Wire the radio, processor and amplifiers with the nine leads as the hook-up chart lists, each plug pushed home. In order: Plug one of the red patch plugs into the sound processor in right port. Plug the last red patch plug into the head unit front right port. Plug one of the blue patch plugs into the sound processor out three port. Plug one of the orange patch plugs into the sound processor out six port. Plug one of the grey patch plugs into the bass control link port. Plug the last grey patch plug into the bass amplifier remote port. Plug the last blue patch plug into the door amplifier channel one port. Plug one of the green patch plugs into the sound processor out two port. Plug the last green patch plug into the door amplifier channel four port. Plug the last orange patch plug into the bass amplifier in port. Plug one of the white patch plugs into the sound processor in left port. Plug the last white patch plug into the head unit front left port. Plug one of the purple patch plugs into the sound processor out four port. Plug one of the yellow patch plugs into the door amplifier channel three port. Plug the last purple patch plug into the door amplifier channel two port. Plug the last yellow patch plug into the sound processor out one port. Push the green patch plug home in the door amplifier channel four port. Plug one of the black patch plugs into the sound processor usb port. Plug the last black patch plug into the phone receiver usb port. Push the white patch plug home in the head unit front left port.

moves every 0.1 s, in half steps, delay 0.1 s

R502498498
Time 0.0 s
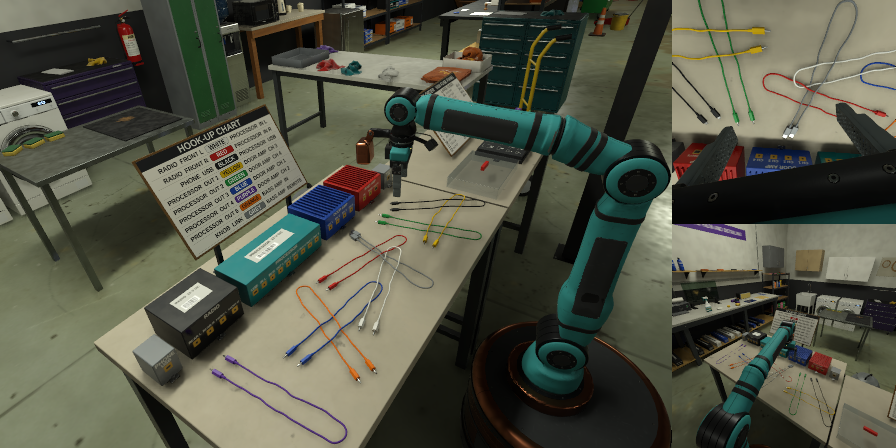C534 R540647511500600500471500404110

B501503500
B504513500
B508526500
B512538500
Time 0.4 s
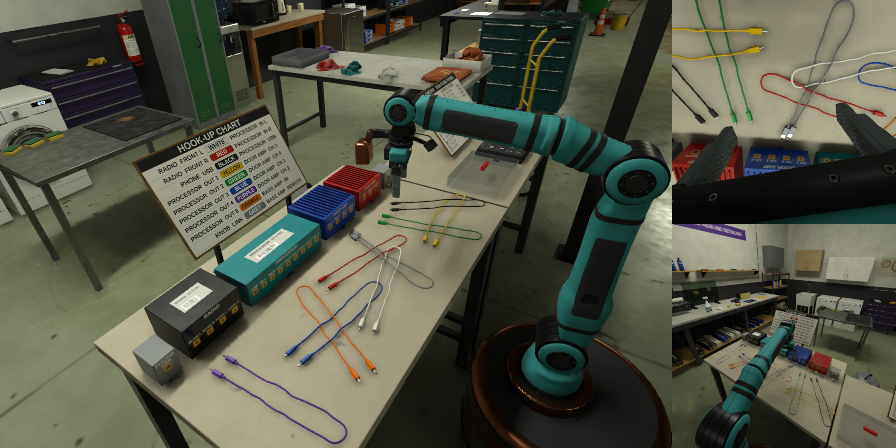C534 R538646509500600500471500404110

B516548500
B519556500
B520562500
B520564500
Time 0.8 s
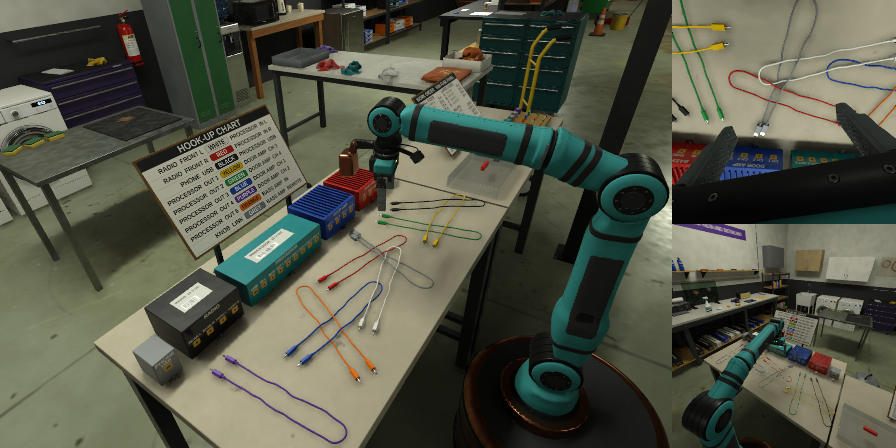C534 R526647491500600500471500404110

B520564500
B519560500
R502498500 B517553500
B514543500
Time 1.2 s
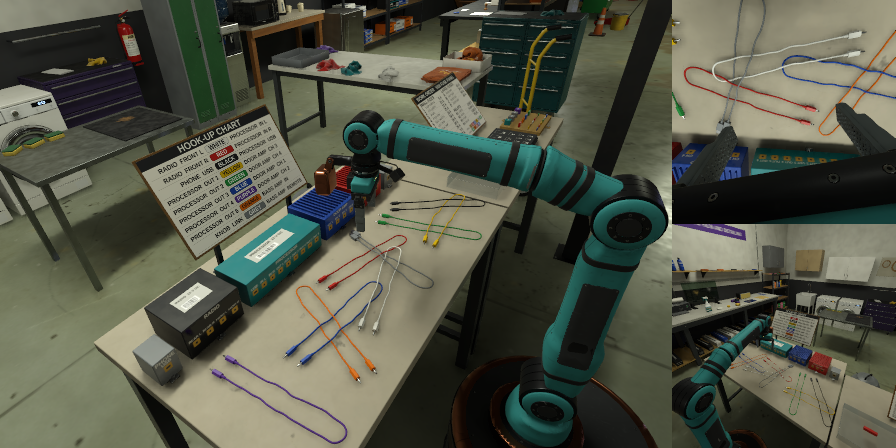C534 R511647469500600500471500404110

B511532500
B506519500
hold
hold
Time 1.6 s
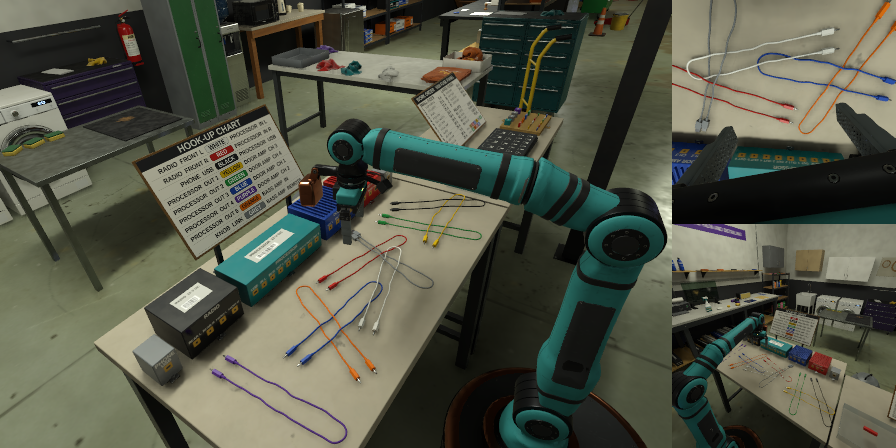C534 R504647459500600500471500404110

hold
hold
R511506513500504500494
R524516532500508500479
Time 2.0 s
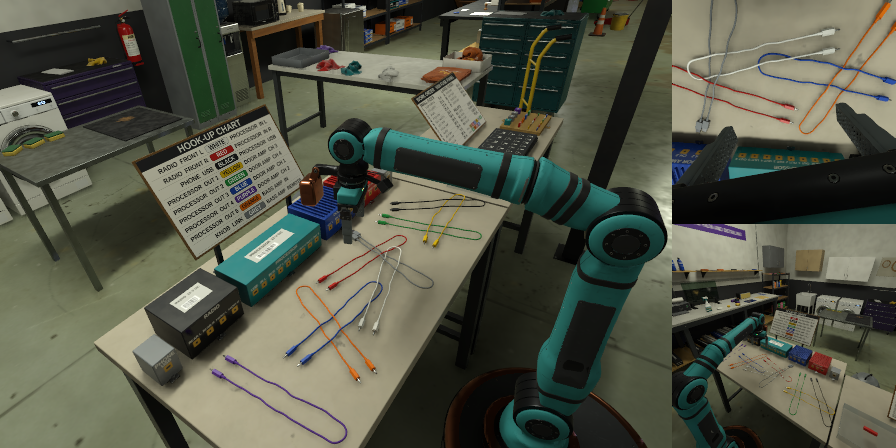C534 R504647460500600500471500404110

R545534564500516500500
R561550589500522500484
R576562608500526500500
R581566617502528500484
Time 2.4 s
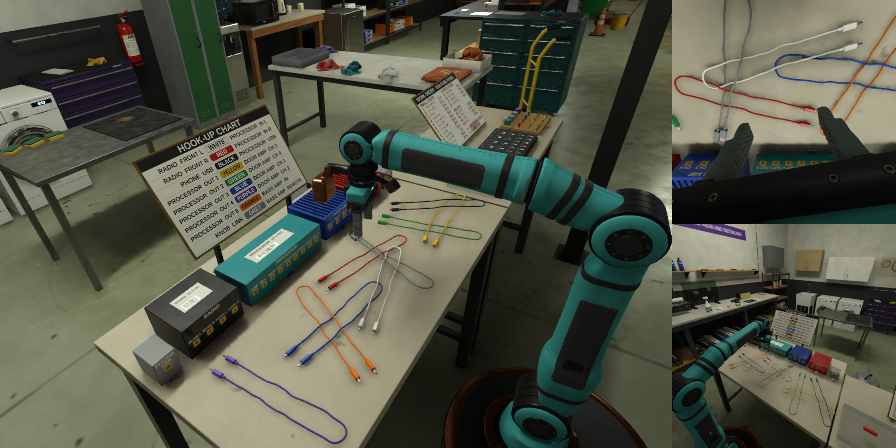C534 R512653472500600499461499408073

R583568621502528500500
R583568621502530500484
R583570623502530500500
R585570623502530498484
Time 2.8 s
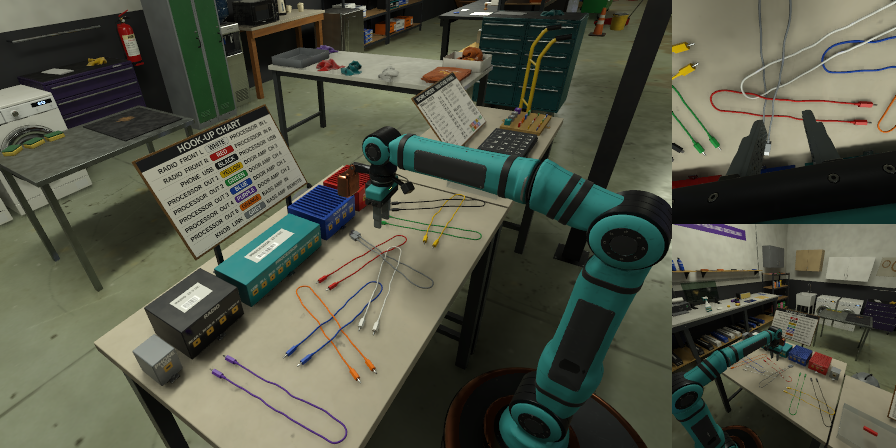C534 R526666493499600499446499416041

R585570621502528498500
R581572617502528498492
R568582600502524500500
R554592576502518498500
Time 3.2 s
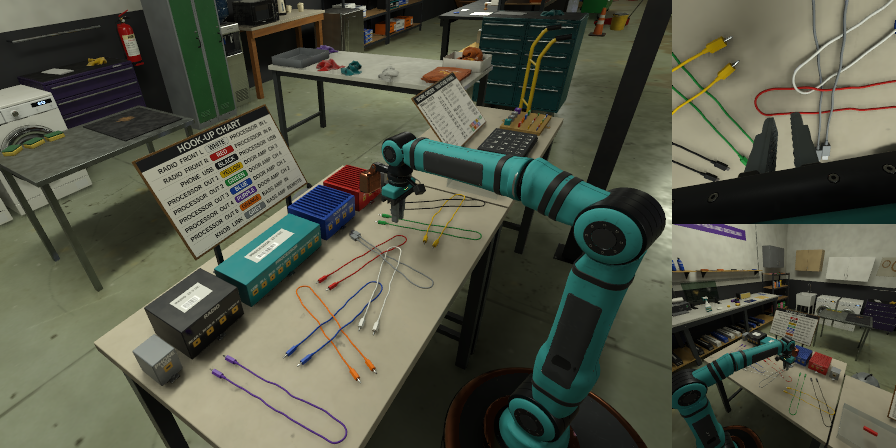C534 R540678514499600499432499427017

R533584545502510498500
R517566519
R504536502
R500516498
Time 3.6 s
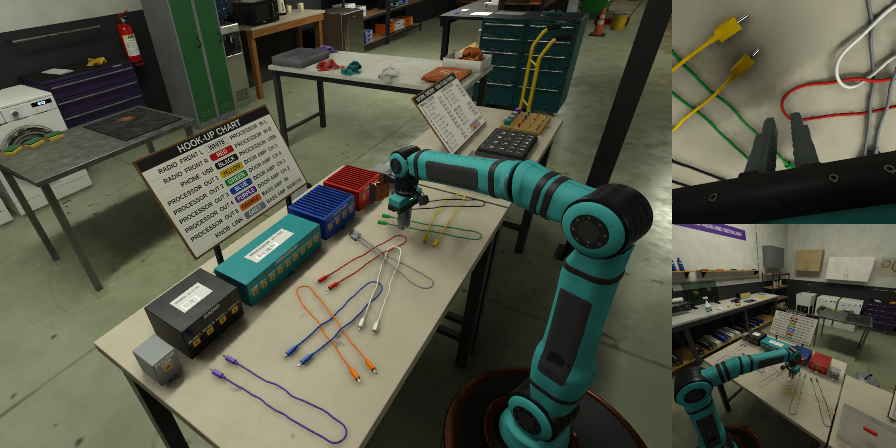C534 R546693522500600500427500432017

hold
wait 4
R502496496
R502494496
hold
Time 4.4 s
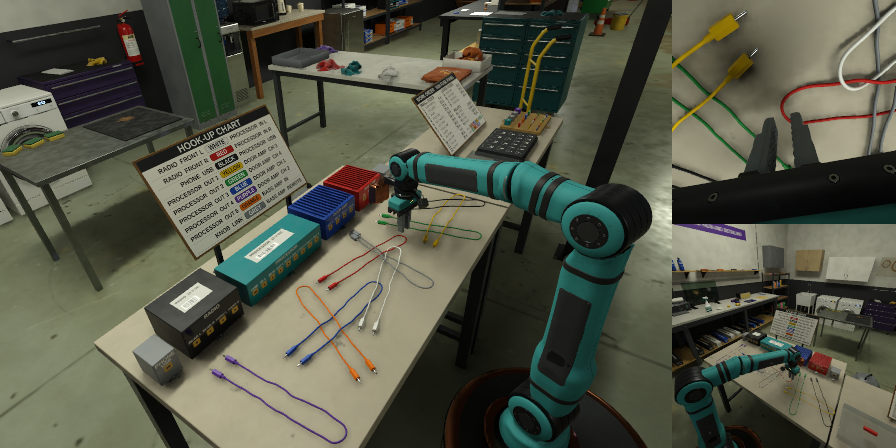C534 R546694522500600500427500431017

hold
hold
R502514498500490500500
R502530500500480500500
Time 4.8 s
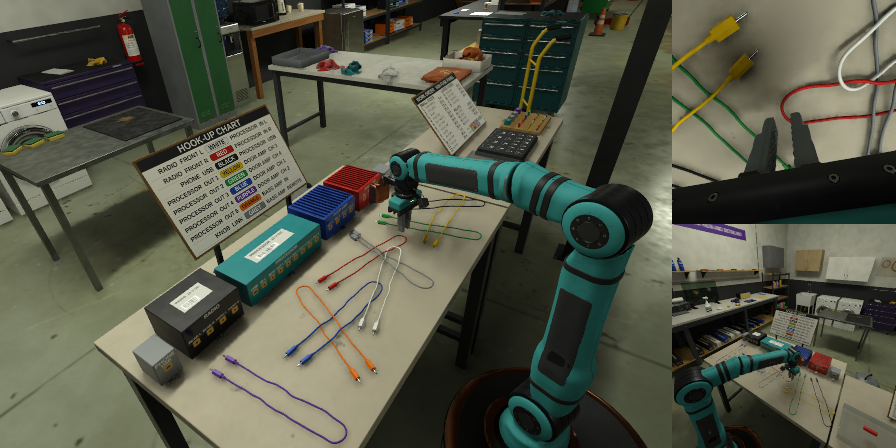C534 R546694522500600500427500431017

R502542500500482500500
R500538498500490500500
R500524498
R500512496500500500484
